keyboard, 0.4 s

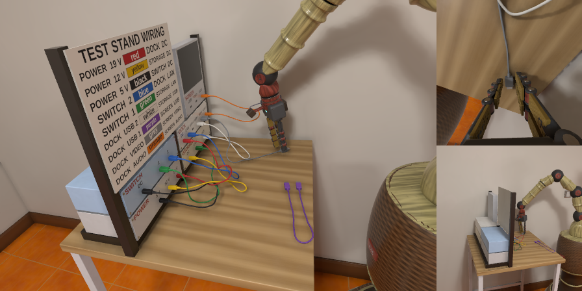R 183 510 904, 20 98 5, -26 0 97, 28. Base. Camera 549, -5 48 88, 99 10 0

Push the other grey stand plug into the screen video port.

> f9
